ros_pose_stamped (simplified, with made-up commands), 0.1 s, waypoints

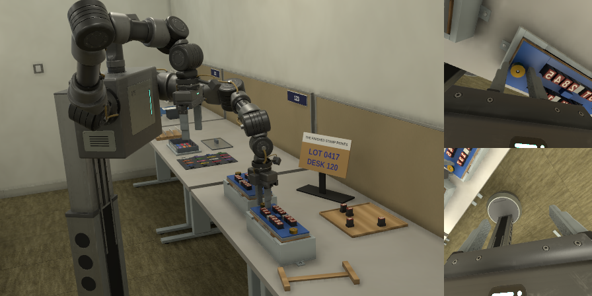R 420 -319 429, 0 0 -100, 0 -100 0, 110. L 565 -37 102, 0 0 -100, 75 -67 0, 34. Base. Camera 871 -1676 750, -25 93 -26, 97 24 -6
right_pose: {position: {x: 0.4203, y: -0.3189, z: 0.4286}, orientation: {x: -1.000, y: 0.000, z: 0.000, w: 0.000}}
right_gripper: {position: 0.1100}
left_pose: {position: {x: 0.5651, y: -0.0369, z: 0.1024}, orientation: {x: 0.913, y: 0.409, z: 0.000, w: 0.001}}
left_gripper: {position: 0.0343}
base: {forward: 0.0000, left: 0.0000, turn_left: 0.000}

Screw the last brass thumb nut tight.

right_pose: {position: {x: 0.4197, y: -0.3184, z: 0.4290}, orientation: {x: -1.000, y: 0.000, z: 0.000, w: 0.000}}
left_pose: {position: {x: 0.5650, y: -0.0366, z: 0.1024}, orientation: {x: 0.762, y: 0.648, z: 0.001, w: 0.001}}
left_gripper: {position: 0.0352}
